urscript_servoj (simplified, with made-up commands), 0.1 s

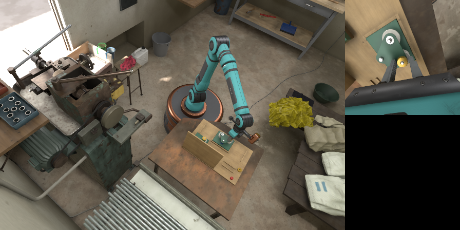R joints -50 0 109 0 71 -25, 433 446 874, 1 0 -100, -97 26 -1, 34. Base. Camera 1303 383 2077, -52 -25 -82, -58 80 13
servoj([-0.8765, -0.0015, 1.9028, -0.0061, 1.2353, -0.4341])
rq_move(177)
set_base([0.000, 0.000, 0.0000])

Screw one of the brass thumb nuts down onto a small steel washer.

servoj([-0.8730, 0.0004, 1.9015, -0.0004, 1.2370, -1.0018])
